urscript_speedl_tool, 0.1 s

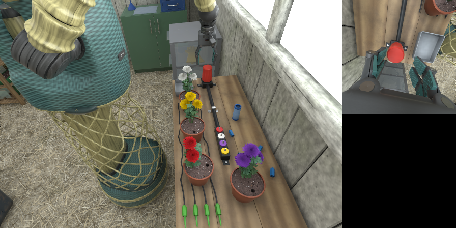R 137 496 887, -1 100 0, -100 -1 10, 69. Camera 657, -6 70 71, 100 9 0

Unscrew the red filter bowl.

speedl(in_tool([-0.003, -0.001, 0.008, 0.00, 0.00, 0.00]), a=5)
rq_move(99)
